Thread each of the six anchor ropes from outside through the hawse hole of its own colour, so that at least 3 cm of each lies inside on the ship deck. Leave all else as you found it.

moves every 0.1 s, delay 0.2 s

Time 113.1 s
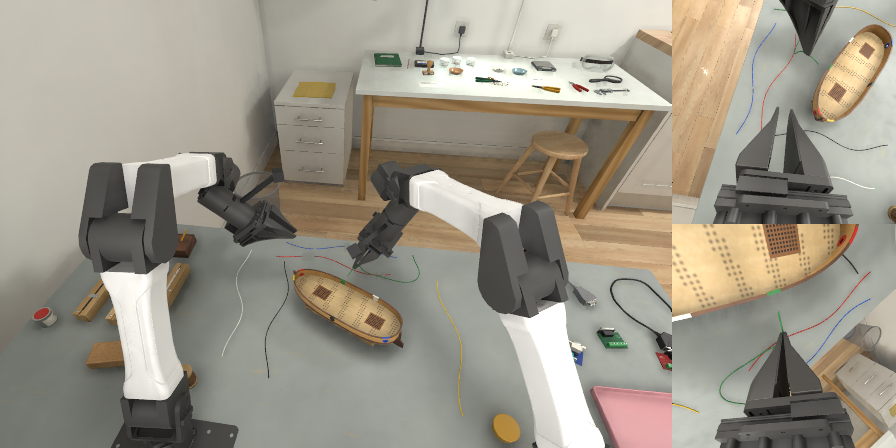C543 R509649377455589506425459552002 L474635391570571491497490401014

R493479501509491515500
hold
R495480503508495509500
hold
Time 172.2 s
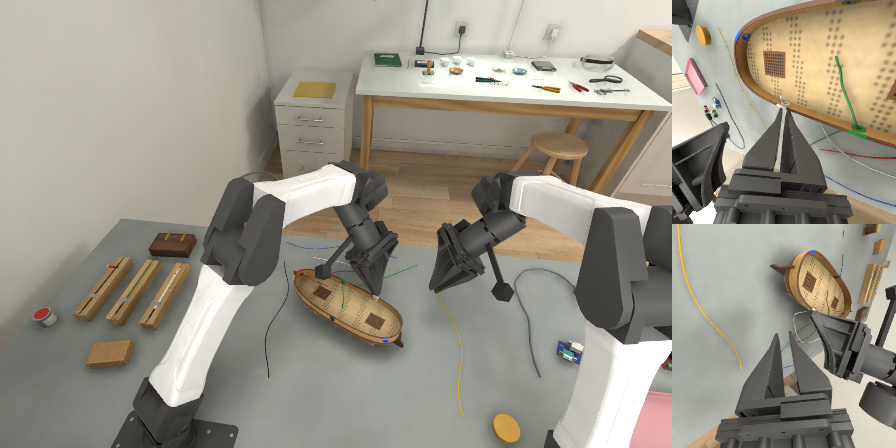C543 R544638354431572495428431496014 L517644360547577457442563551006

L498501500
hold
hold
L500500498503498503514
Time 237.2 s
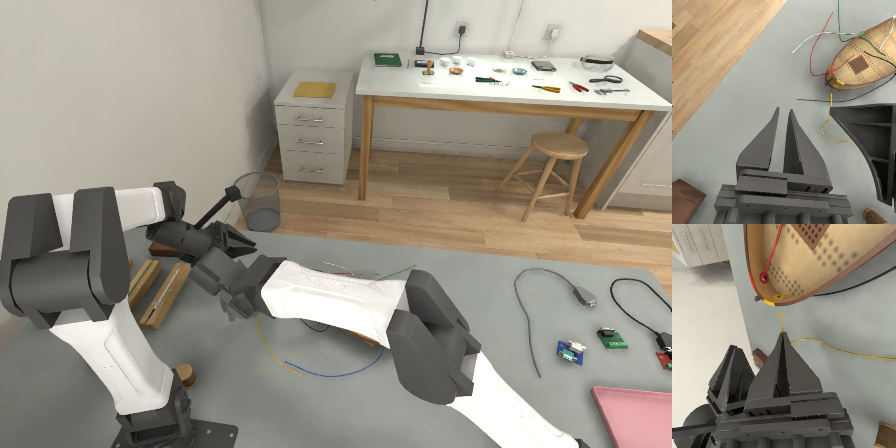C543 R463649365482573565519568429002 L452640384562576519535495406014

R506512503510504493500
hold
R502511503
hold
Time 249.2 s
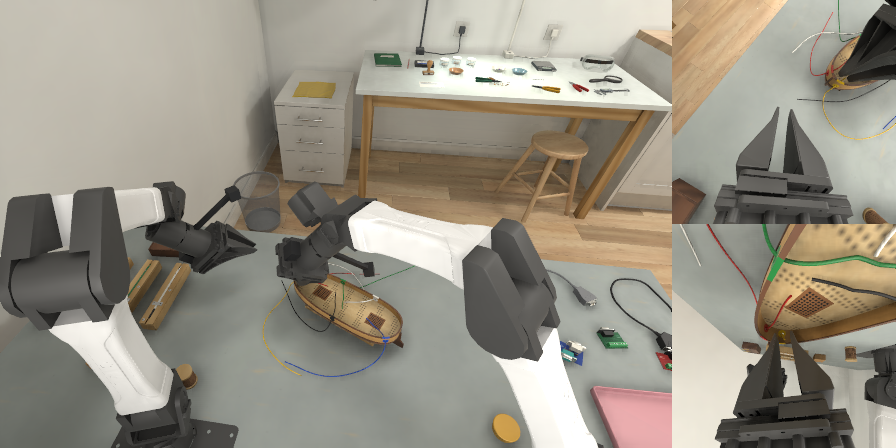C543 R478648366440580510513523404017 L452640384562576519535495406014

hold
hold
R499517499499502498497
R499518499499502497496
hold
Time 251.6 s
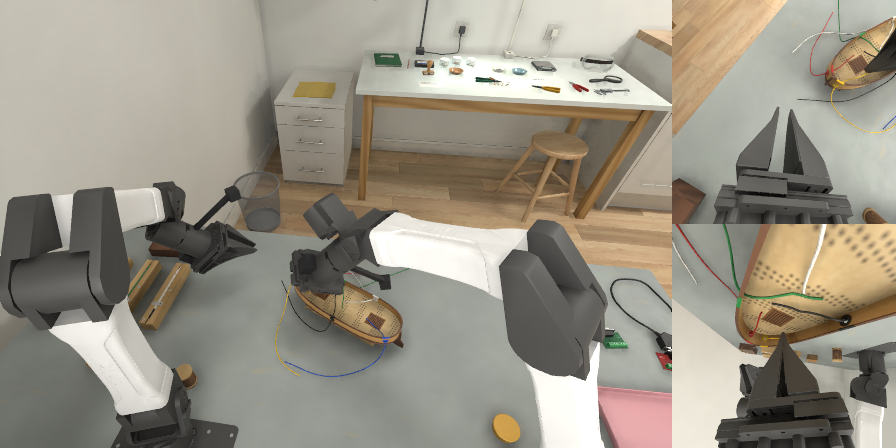C543 R487648357441580511512522403000 L452640384562576519535495406014

R499481498504502502500
R498479500
R498480500
R499478500
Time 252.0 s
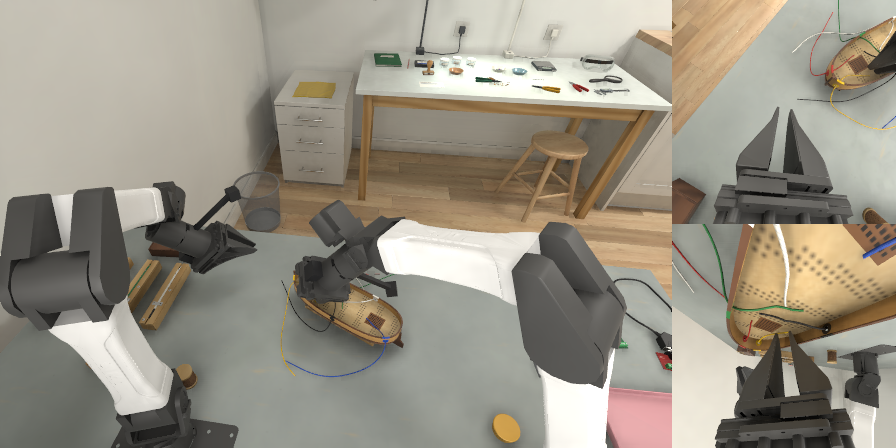C543 R488648355441580511512522403014 L452640384562576519535495406014

R499474500
R499467499
R500459498
R500456499
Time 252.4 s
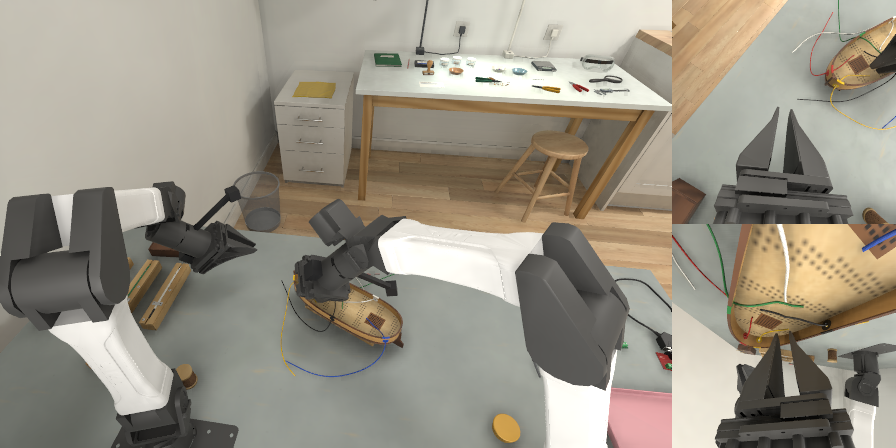C543 R488647355441580512512523403014 L452640384562576519535495406014

R501458498
R502467497502501501500
R503476496
R503483496
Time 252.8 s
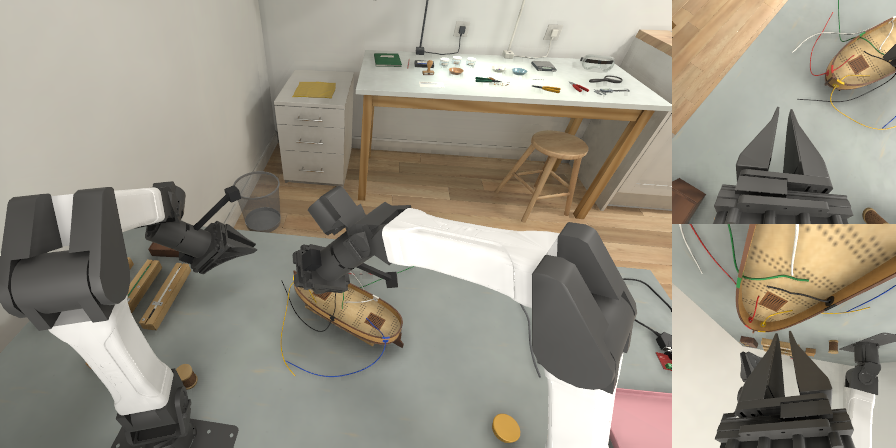C543 R488638356439578513511525404014 L452640384562576519535495406014

hold
R502485499502501500516 L499492502503499499540
R506485502508499501500 L498486500503500499540
R513484505516496502540 L496479497504502499540
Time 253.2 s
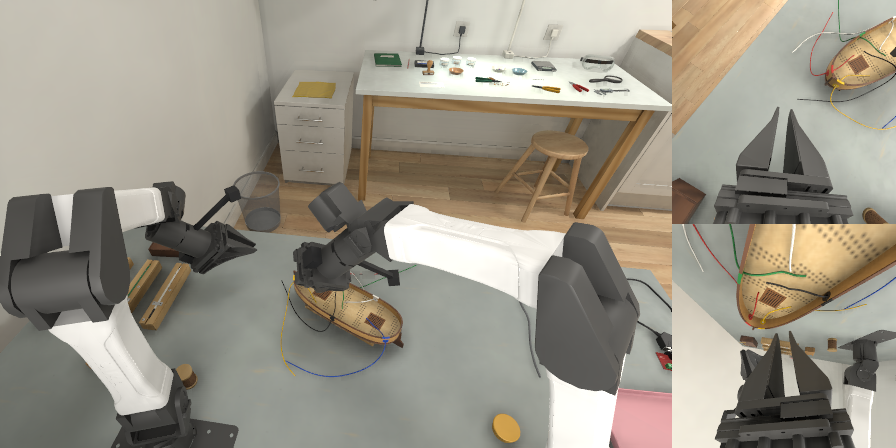C543 R488639355440579512512523403016 L452640384562576520535495406014

R526475502526491502540 L493471494504502499540
R538466497535486501523 L489464492504502499540
R544454496542482499500 L488460490504502499532
R548447496547480497500 L488462488
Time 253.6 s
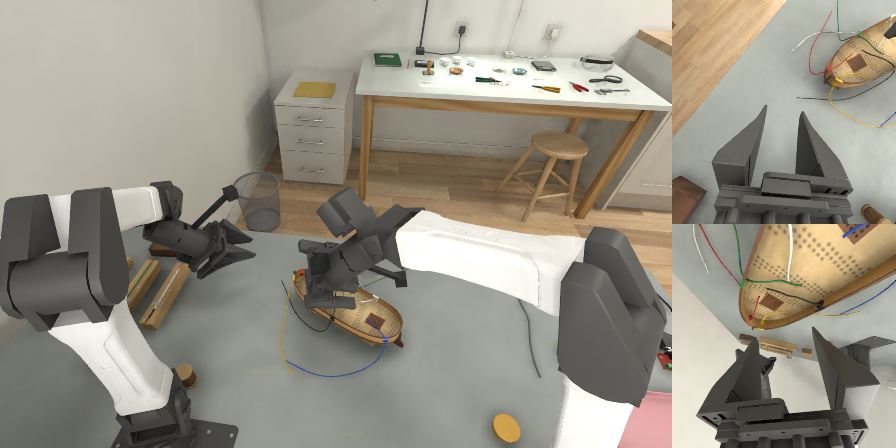C543 R495637352440578517517534407075 L451637384562576520535496406060

R553451493546479492500 L490468487
R560460488542480485500 L493474487
R562467486538481479500 L497479489
R563468487535483476500 L499483492501501498500
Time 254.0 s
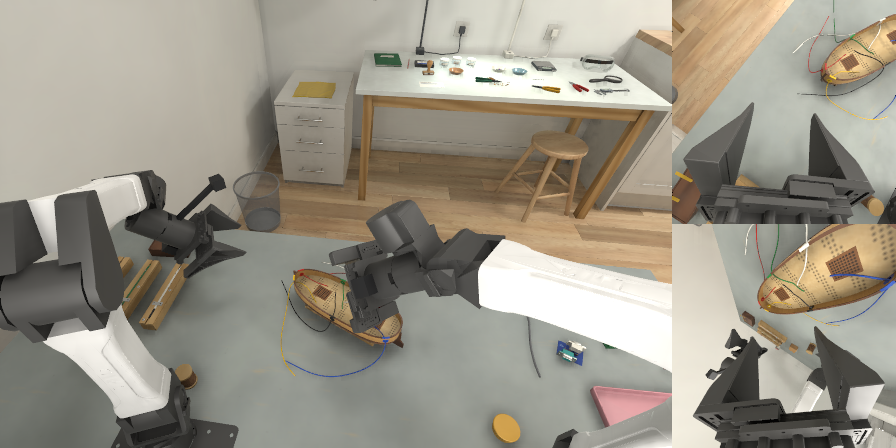C543 R510624347437570535533564431075 L447630382562575521534498406075

R559465489531486474500
R554465492527488475500
R542475494520491478500
R533487495513494481500
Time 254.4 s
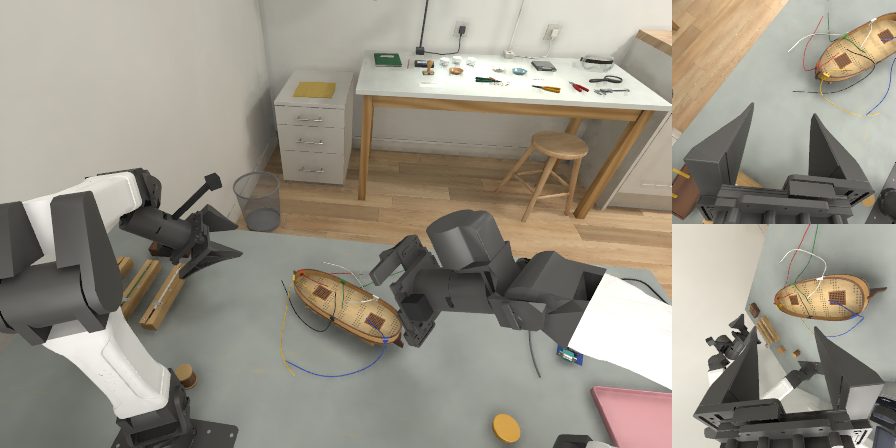C543 R524611344442565549551576461075 L447629380563575519534496406075

R522494496
hold
hold
R508494500503500496500
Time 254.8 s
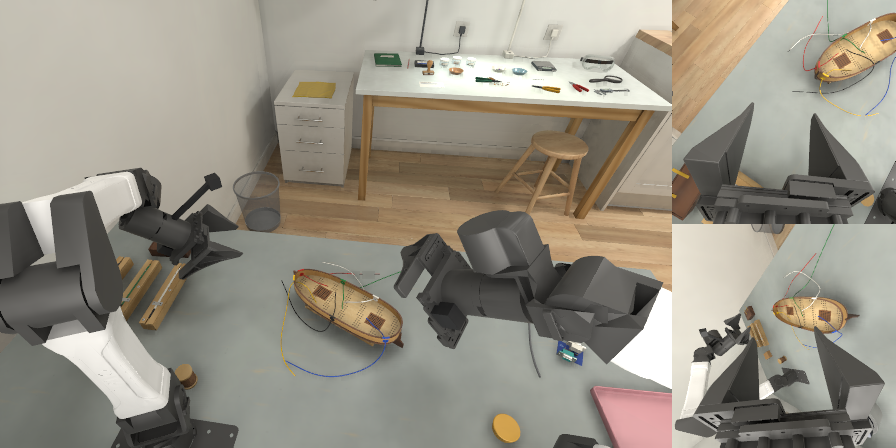C543 R531609342448567552563572471075 L447629380563575519534496406075

hold
hold
hold
R507493500
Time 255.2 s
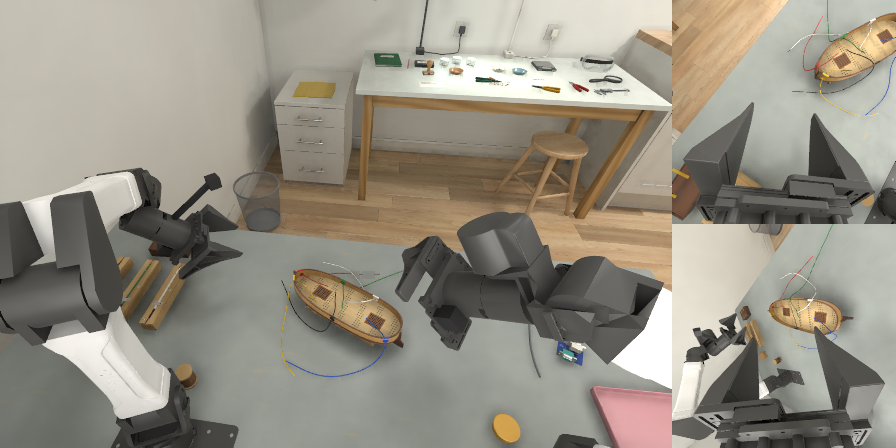C543 R531609342449568552565571472075 L447629380563575519534496406075

hold
hold
hold
hold
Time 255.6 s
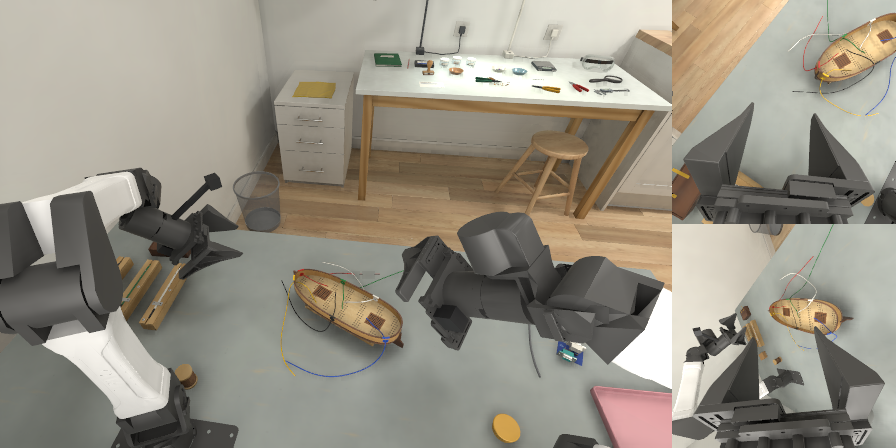C543 R531609342449568552565571472075 L447629380563575519534496406075

hold
hold
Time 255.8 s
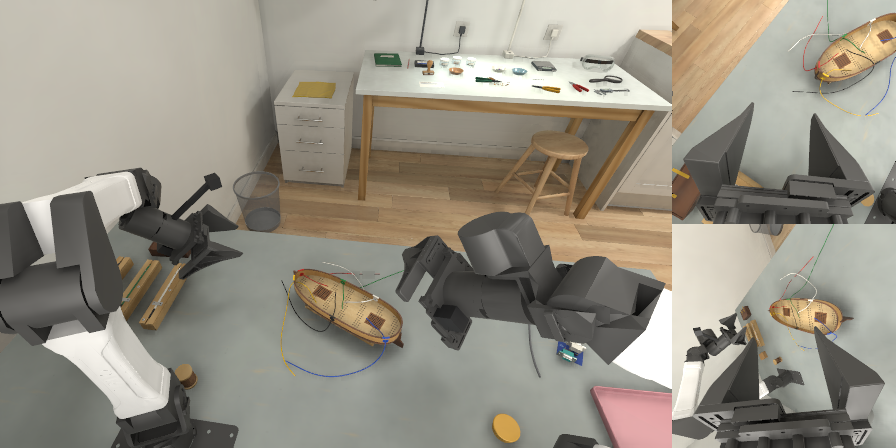C543 R531609342449568552565571472075 L447629380563575519534496406075

hold
L500487499
done
